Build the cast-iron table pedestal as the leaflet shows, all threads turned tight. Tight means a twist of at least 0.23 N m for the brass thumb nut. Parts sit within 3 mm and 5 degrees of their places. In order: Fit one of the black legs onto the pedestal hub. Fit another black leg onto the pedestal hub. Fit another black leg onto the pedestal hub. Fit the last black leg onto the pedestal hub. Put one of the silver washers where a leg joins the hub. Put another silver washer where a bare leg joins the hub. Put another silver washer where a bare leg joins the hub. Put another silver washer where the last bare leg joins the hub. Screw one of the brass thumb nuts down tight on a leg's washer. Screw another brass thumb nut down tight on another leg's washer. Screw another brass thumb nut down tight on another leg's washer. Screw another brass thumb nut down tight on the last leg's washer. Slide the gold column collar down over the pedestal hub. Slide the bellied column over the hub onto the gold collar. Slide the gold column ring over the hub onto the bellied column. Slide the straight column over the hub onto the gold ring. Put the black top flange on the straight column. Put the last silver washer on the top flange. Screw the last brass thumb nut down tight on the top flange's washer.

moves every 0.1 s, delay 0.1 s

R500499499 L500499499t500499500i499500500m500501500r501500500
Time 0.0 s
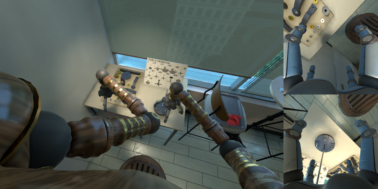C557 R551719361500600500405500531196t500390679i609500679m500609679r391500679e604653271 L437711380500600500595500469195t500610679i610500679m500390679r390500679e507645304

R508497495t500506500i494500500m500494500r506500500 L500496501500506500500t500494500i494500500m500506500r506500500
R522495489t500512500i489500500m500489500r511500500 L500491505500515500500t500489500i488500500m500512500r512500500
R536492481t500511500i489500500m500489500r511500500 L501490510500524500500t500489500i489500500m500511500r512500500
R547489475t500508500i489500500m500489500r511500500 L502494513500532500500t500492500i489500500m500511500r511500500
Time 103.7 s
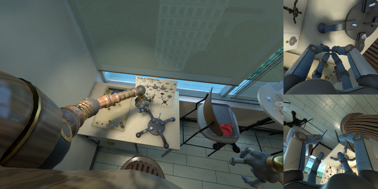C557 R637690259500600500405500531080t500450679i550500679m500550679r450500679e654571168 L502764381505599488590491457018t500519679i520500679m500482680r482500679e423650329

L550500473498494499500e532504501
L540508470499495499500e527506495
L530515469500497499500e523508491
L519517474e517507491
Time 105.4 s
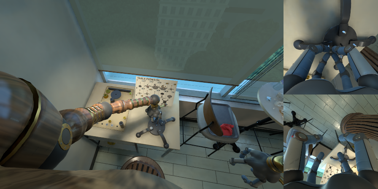C557 R637690259500600500405500531080t500450679i550500679m500550679r450500679e654571169 L527771363506599486593489465018t500519679i520500678m500482679r482500679e441655326

L497514500500499499500
L498513499
L498509499t500493496i491502496m501510496r508499497
L498505499
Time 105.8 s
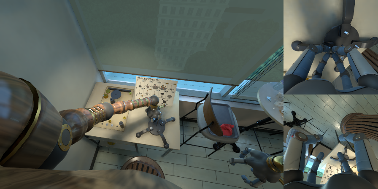C557 R637690259500600500405500531080t500450679i550500679m500550679r450500679e654571169 L527775363507599486593489466018t500519679i520500678m500482679r482500679e443656325

L498503499
hold
L498501499
L499501498
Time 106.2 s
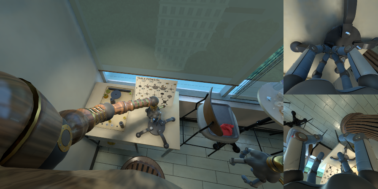C557 R637690259500600500405500531080t500450679i550500679m500550679r450500679e654571169 L527777363507599486593488466018t500519679i519501679m500481680r482500679e444656325

hold
L500500499
L500501500i492500496m501511494r508500496
L499501501
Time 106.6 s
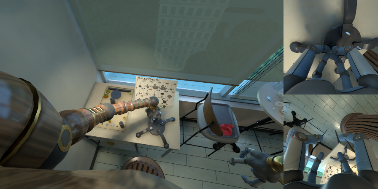C557 R637690259500600500405500531080t500450679i550500679m500550679r450500679e654571169 L527778363507599486593489466018t500519679i519501679m500481680r482500679e445656325

L498500501
L497500499
hold
L497500498
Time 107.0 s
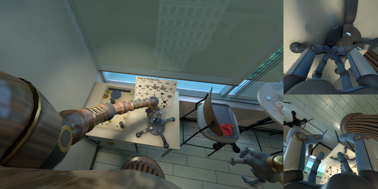C557 R637690259500600500405500531080t500450679i550500679m500550679r450500679e654571169 L527778363507599486593489466018t500519679i519501679m500482679r482500679e445656325

L498501498
L499504499
L499505500
L499503500
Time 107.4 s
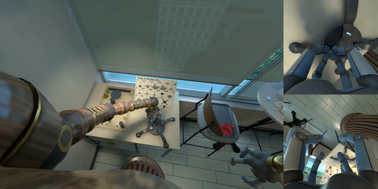C557 R637690259500600500405500531080t500450679i550500679m500550679r450500679e654571169 L527779363507599486593488466018t500519679i520501679m500482679r482501679e446656325

hold
hold
Lt500496498i496500498m501505498r504499498
Lt500501500i499500500m500501500r501500500
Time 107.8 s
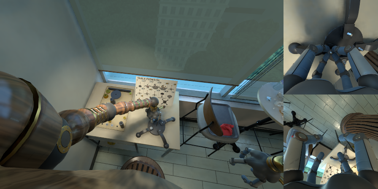C557 R637690259500600500405500531080t500450679i550500679m500550679r450500679e654571169 L527780363507599486593489466018t500520679i520501679m499482679r482501679e447656325

Li501500500m500499500r499500500
L498500499500500499500t500501500i502500500m500498500r499500500
Lt500501499i503500500m500497500r498500499
Lt500502499i504500500m500496500r497500499
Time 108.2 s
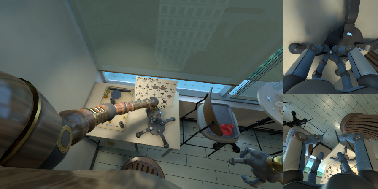C557 R637690259500600500405500531080t500450679i550500679m500550679r450500679e654571169 L527780363507599486593488466021t500522679i521502678m499482679r480501680e446656325

Lt500506499i508499500m501490500r493499499
Lt500504500i508498501m501489501r494499500
Li508498501m501490501
Lm501493501
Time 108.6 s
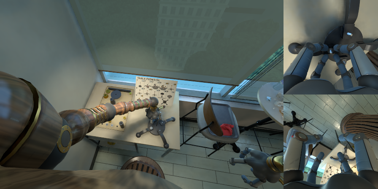C557 R637690259500600500405500531080t500450679i550500679m500550679r450500679e654571169 L527780363508599486593488466033t500527679i526501678m499474678r474500679e446656325

L498493501i505499501
L497482503m501496502e490496506
L491473511i498500501m500502501
L481471521500501500500i496500500m500504500
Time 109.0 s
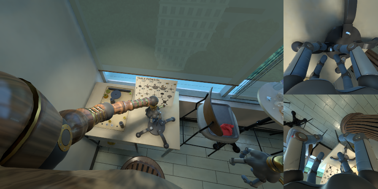C557 R637690259500600500405500531080t500450679i550500679m500550679r450500679e653571169 L526775364508599486593488466039t500527679i531499679m500468679r473500679e443656325

L471473520501503500500e473493508
L462478510501504500500e463493505
L456482500501505500500e458495498
L452485496501506500500m500501500e457497491
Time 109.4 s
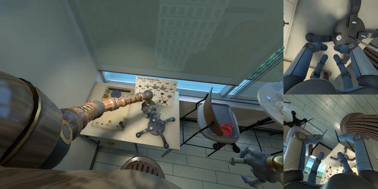C557 R637690259500600500405500531080t500450679i550500679m500550679r450500679e654571168 L513764371507599488592489461035t500527679i528499679m500472679r473500679e429653327

L450487494501506501500e458496488
L448488494501506501500e457494488
L443489494501507501500e454490488
L439491494501508501500e452487486
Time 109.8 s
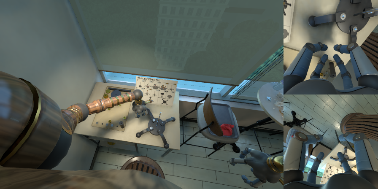C557 R637690259500600500405500531080t500450679i550500679m500550679r450500679e654571169 L491758369506599490588490453034t500527679i528499679m500473679r473500679e409652322

L436492494501508501500e453484486
L435494493501508500500e454481485
L434497493501509500500e456479485
L434499493501509501500e460478485
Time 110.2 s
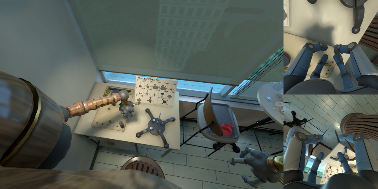C557 R637690259500600500405500531080t500450679i550500679m500550679r450500679e654571169 L464755366505600493581492442034t500527679i528499679m500473679r473500679e387645314

L435500493501508501500e463478484
L436501493501508501500e466477484
L436504493501508501500e469478484
L436506493502508501500e472479484
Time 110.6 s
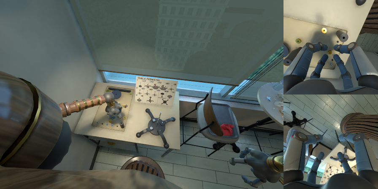C557 R637690259500600500405500531080t500450679i550500679m500550679r450500679e655571169 L436756364503600495573494432034t500527679i528499679m500473679r473500679e370635306

L436509493502508501500e476480484
L437512493502508501500e481483486
L439516493501508501500e485487488
L442521493501507501500e490492490
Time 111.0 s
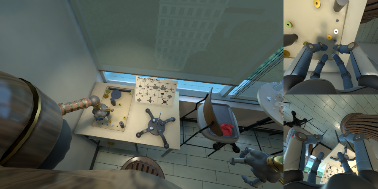C557 R638690260500600500405500531080t500450679i550500679m500550679r450500679e655571169 L409761361501600498564497423034t500527679i528499679m500473679r473500679e359626299

L447525494502506501500e496498493
L457528495502506501500
L473528496
L487523498
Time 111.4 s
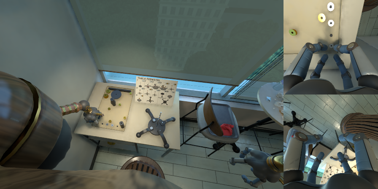C557 R638690260500600500405500531080t500450679i550500679m500550679r450500679e655571169 L387773359500600500556500417034t500527679i528499679m500473679r473500679e357625295

L496511499500501501500
L500502499
L500499499
hold
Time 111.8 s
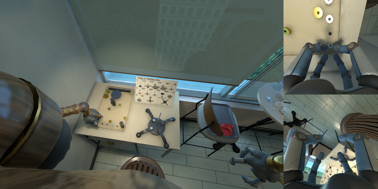C557 R638690260500600500405500531080t500450679i550500679m500550679r450500679e655571169 L385777359500600500555500417034t500527679i528499679m500473679r473500679e360628296

hold
hold
L501500499
hold
hold
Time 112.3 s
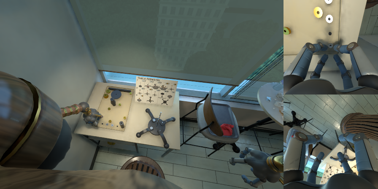C557 R638690260500600500405500531080t500450679i550500679m500550679r450500679e655571169 L386777359500600500555500417034t500527679i528499679m500473679r473500679e360628296

hold
L499511499501500499500
L499522499501499499500
L500525500e516516507
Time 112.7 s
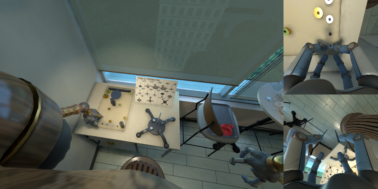C557 R638690260500600500405500531080t500450679i550500679m500550679r450500679e655571169 L385779359500600500555500417034t500527679i528499679m500473679r473500679e361630296

L500523500e515513508
L500518499
L500511499
L499505499
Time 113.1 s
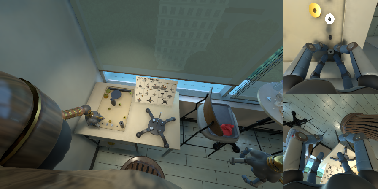C557 R638690260500600500405500531080t500450679i550500679m500550679r450500679e655571169 L386789359501600500556500417034t500527679i528499679m500473679r473500679e367636298

hold
hold
hold
Lt500497500i497501500m499503500r502500500
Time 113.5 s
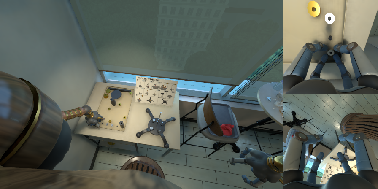C557 R637690260500600500405500531080t500450679i550500679m500550679r450500679e655571169 L386790359501600500556500417034t500527679i528499679m501473679r473500679e368637299

Lt500495500i495501500m499505500r505500500
Lt500495500i495500500
Lt500495500i495500500m500505500r505500500
Lt500495500i495500500m500505500r505500500
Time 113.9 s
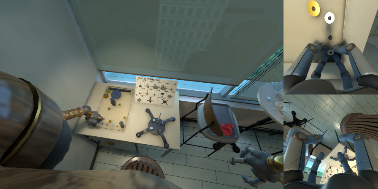C557 R638690260500600500405500531080t500450679i550500679m500550679r450500679e655571169 L385790359500600500556500417025t500522679i523500679m500478679r477500679e368637299

Lt500495500i494500500m500505500r505500500
Lt500500499i494500500m500501500r506500500
Lt500497498i496500498m501505498r504500498
Lt500494497i492500495m501509495r508500495
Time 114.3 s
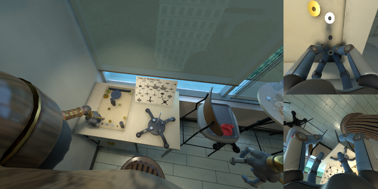C557 R638690260500600500405500531080t500450679i550500679m500550679r450500679e655571169 L385790359500600500556500417022t500520679i520500681m499479680r480500681e368637299

Lt500492497i490500494m501512494r510500494
Lt500493497
Lm500510495r509499495
L500499498m501510495
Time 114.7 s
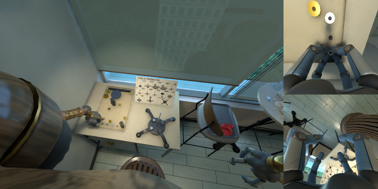C557 R638690260500600500405500531080t500450679i550500679m500550679r450500679e655571169 L385790359500600500556500417019t500519679i519500679m499480679r481501679e368637299

L500492498i491501495
L501483499
L510471497500502500500
L522463494501504500500e479478494
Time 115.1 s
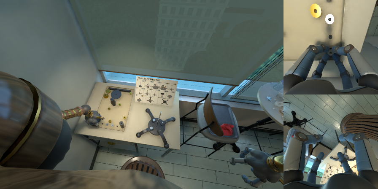C557 R638690260500600500405500531080t500450679i550500679m500550679r450500679e655571169 L386785359500600500556500417018t500519679i519499679m499480679r481501679e366635297

L535459492501506500500
L547459489501508500500
L554461487501509501500
L556464487501509501500i491502495r508498496e497493506
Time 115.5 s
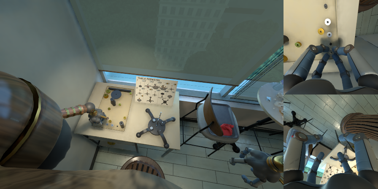C557 R638690260500600500405500531080t500450679i550500679m500550679r450500679e655571169 L403768355500600503547503412018t500519679i519500679m499480679r481501679e358626294

L558469487501510501500
L560473486500511501500
L562477486500510500500
L564481485501510500500e519513520
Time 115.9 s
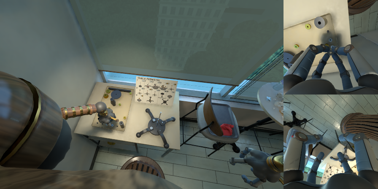C557 R638690260500600500405500531080t500450679i550500679m500550679r450500679e655571169 L429754350498600504532505406018t500519679i519500679m499480679r481501679e358625297

L564486485501511501500
L564490485501511501500
L564494485501511501500
L565498484502511501500
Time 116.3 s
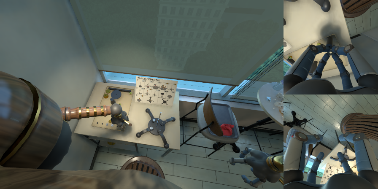C557 R637690260500600500405500531080t500450679i550500679m500550679r450500679e655571169 L457749344498600506517507402018t500519679i519501679m499480679r481500679e368633306

L565500485502511502500e546527522
L564501485501511502500e550526521
L564502484501511501500e553525516
L564504485502511501500
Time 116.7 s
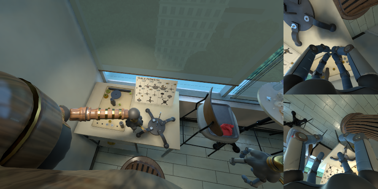C557 R637690260500600500405500531080t500450679i550500679m500550679r450500679e654571169 L486749337496600509500509400018t500519679i519501679m499480679r481500679e388645315

L563506485502511501500i492500496m502510495r508498496
L562507485502511501500
L557509486501510501500
L552511488501509501500
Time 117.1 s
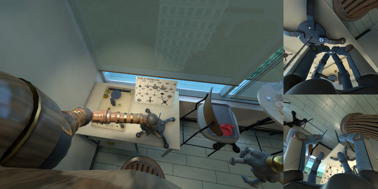C557 R637690259500600500405500531080t500450679i550500679m500550679r450500679e654571169 L514752331495599511483510402018t500518679i519500679m500480679r481500679e413655318

L547513490502509500500
L545515492502508500500e546516479
L542517496501507500500e545520465
L529523505501507500500e537512476
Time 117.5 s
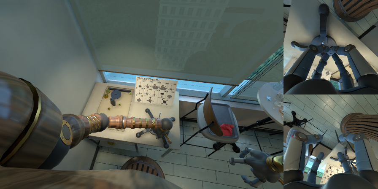C557 R637690259500600500405500531080t500450679i550500679m500550679r450500679e654571169 L535759327493599512470510405018t500518679i519500679m500480679r481500679e436663312

L515528516502505500500e526501497
L503524522502503499500
L495518522
L493509516
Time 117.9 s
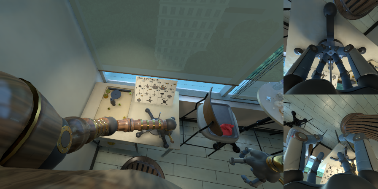C557 R636690260500600500405500531080t500450679i550500679m500550679r450500679e653571170 L541769333492599514464510407018t500518679i519500679m500480679r481500679e448665308

hold
hold
Li492499496m500511495
L500500499
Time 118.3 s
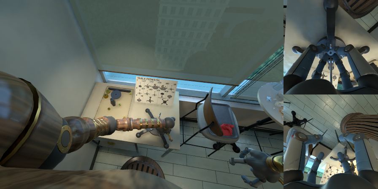C557 R637690259500600500405500531080t500450679i550500679m500550679r450500679e654571169 L540771335494599514464511407018t500518679i519500679m500480679r481500679e448665308

L499506499500500499500
L497512499
L496512500
L498508500500500499500
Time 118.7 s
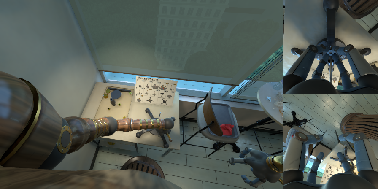C557 R637690260500600500405500531080t500450679i550500679m500550679r450500679e654571169 L540775335494599514464511407018t500518679i519500679m499481679r481500679e448665308

L498505499
L499502498
L499501499m502511494r507500497
L499501499
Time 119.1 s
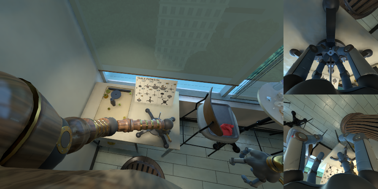C557 R637690260500600500405500531080t500450679i550500679m500550679r450500679e654571169 L540777335495599514464511407018t500518679i519500679m499481679r481500679e449665307

hold
L499500500
L499501501
L498501501
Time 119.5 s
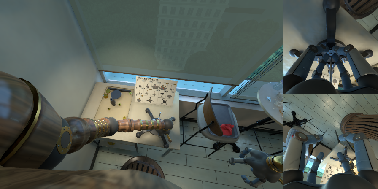C557 R637690260500600500405500531080t500450679i550500679m500550679r450500679e654571169 L540777335495599514464511407018t500518679i519500679m500481679r481500679e450665307

L497500500
L497501499
Li492501496m501510495r508498496
L498500498
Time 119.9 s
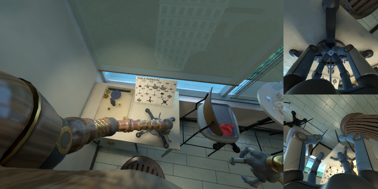C557 R637690260500600500405500531080t500450679i550500679m500550679r450500679e654571169 L540778335495599514464511407018t500519679i519500679m500481679r481501679e450665307

L499500498
L500501498
L500503499
L499505499
